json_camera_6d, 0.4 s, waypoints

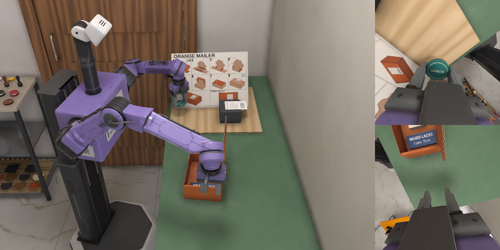R 84 231 1337, 5 69 72, 99 6 -12, 37. L -40 -117 1979, 3 80 60, -82 37 -44, 54. Base. Camera 2000, -3 -80 -60
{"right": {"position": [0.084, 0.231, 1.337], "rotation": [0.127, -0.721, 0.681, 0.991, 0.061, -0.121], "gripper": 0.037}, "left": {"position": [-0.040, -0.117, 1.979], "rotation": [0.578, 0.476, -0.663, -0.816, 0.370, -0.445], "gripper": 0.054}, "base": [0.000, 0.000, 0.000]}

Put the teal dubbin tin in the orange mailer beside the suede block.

{"right": {"position": [0.085, 0.231, 1.337], "rotation": [0.127, -0.722, 0.680, 0.991, 0.061, -0.121], "gripper": 0.037}, "left": {"position": [-0.006, -0.032, 1.830], "rotation": [0.284, 0.572, -0.770, -0.958, 0.194, -0.210], "gripper": 0.048}, "base": [0.000, 0.000, 0.000]}
